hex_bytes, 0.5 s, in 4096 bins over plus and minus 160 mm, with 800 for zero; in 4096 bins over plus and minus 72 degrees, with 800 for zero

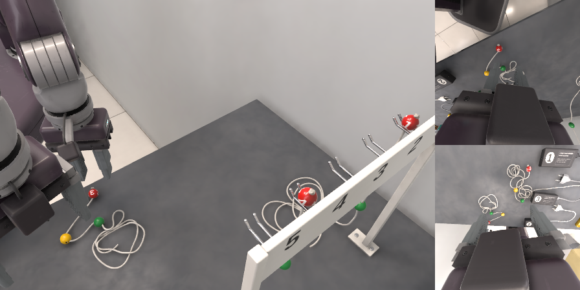R -195 381 202, 0 100 0, -62 0 -79, 94. L -210 504 402, 5 100 -5, 100 -4 7, 34. Camera 602, 1 73 68, 100 -2 0

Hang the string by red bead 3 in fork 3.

80080080080080080000087875D91082D840736A45
